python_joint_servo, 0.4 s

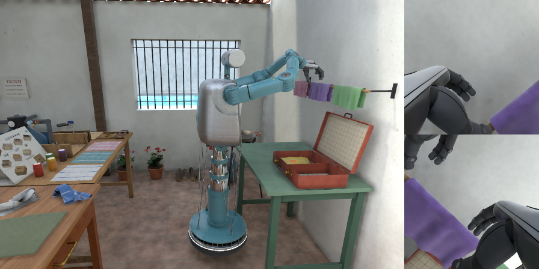R joints 107 11 -66 73 43 -88 52, 629 -55 598, 39 -4 -92, 92 0 39, 58, tips 15 10 124, 21 83 125, 4 83 126. L joints 105 6 -47 50 34 -79 31, 693 112 630, 39 -4 -92, -92 0 -39, 57, tips 15 -10 125, 21 -83 125, 4 -83 125. Torso joints 400. Base. Camera -260 -1624 682, 8 96 -27, 100 -8 0
right.servo_j([1.872, 0.196, -1.159, 1.276, 0.745, -1.529, 0.910])
right.gripper.move(0.058)
right.move_thumb(0.015, 0.010, 0.124)
right.move_index(0.021, 0.083, 0.125)
right.move_middle(0.004, 0.083, 0.126)
left.servo_j([1.826, 0.110, -0.812, 0.875, 0.600, -1.377, 0.533])
left.gripper.move(0.057)
left.move_thumb(0.015, -0.010, 0.125)
left.move_index(0.021, -0.083, 0.125)
left.move_middle(0.004, -0.083, 0.125)
torso.move(0.400)
base.move(0.000, 0.000, 0.000)

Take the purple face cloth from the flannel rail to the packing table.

right.servo_j([1.875, 0.123, -1.171, 1.161, 0.725, -1.484, 0.890])
right.move_thumb(0.016, 0.010, 0.124)
left.servo_j([1.833, 0.084, -0.810, 0.804, 0.602, -1.342, 0.516])
left.gripper.move(0.058)
left.move_thumb(0.015, -0.011, 0.124)
